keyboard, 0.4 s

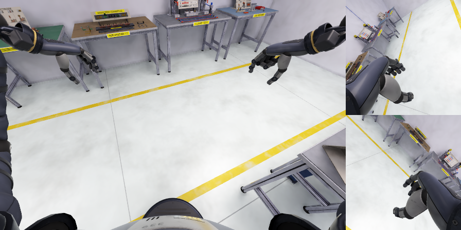R 321 258 407, -5 100 7, -57 -9 81, 41, tips 15 8 124, 14 85 125, 7 43 74, -10 40 66, -22 39 59. L -319 258 410, 5 100 7, -57 9 -82, 62, tips 15 -9 125, 21 -86 126, 4 -85 125, -12 -86 122, -28 -88 109. Base. Head 0 50. Camera 746, 0 77 64, 100 0 0

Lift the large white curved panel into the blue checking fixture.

R> x1 B 31 0 -1.4
